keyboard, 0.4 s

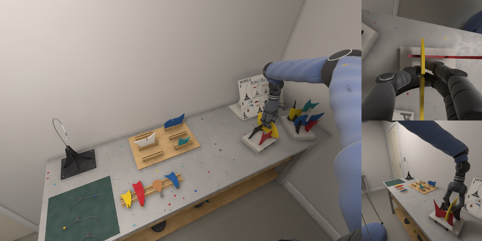R 559 787 792, 10 97 -24, -86 -4 -52, 0, tips 0 -11 176, 15 11 178, -15 11 178. Base. Head -15 43. Camera 922, 0 69 73, 100 0 0

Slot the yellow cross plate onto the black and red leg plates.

> f3 s1
